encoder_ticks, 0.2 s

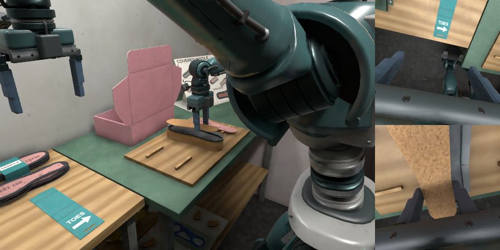R joints 77 44 -90 106 -98 86 -116, 418 -173 107, -7 0 -100, -2 -100 0, 49. L joints -31 131 33 96 124 -81 26, 449 337 339, 0 0 -100, 0 -100 0, 110. Torso joints 453. Base. Camera -17 563 483, 51 -76 -40, -83 -56 1
2919,2547,1021,3257,927,3022,727,49,1692,3541,2423,3144,3456,1121,2349,110,453,0,0,2048

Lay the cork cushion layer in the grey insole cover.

2917,2576,1021,3256,935,3024,696,44,1691,3541,2423,3144,3456,1121,2348,110,453,0,0,2048
